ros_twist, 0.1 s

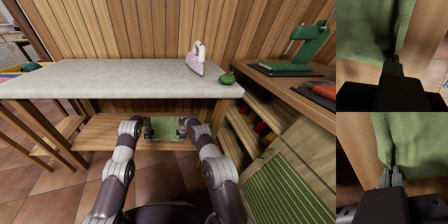R 616 -107 337, 6 2 -100, 100 1 6, 7. L 617 153 336, 8 -2 -100, -100 -2 -8, 2. Base. Camera 40 -1 1099, 77 0 -63, 0 -100 0

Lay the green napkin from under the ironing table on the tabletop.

right_twist: {linear: {x: -0.056, y: -0.002, z: 0.024}, angular: {x: 0.00, y: 0.00, z: 0.00}}
right_gripper: {position: 0.005}
left_twist: {linear: {x: -0.052, y: -0.001, z: 0.026}, angular: {x: 0.00, y: 0.01, z: -0.04}}
left_gripper: {position: 0.004}
cmd_vel: {linear: {x: 0.000, y: 0.000}, angular: {z: 0.00}}
